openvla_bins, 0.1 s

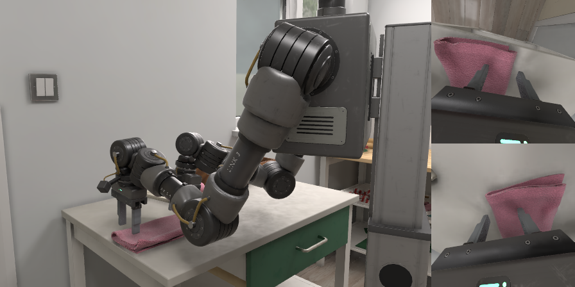R -114 206 1121, -17 98 8, 69 18 -70, 61. L -240 225 1001, -5 98 21, -69 -18 70, 61. Base. Camera 410, 0 -99 -15

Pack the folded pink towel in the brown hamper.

128 130 129 128 128 127 140 128 130 128 127 128 128 141 128 128 128
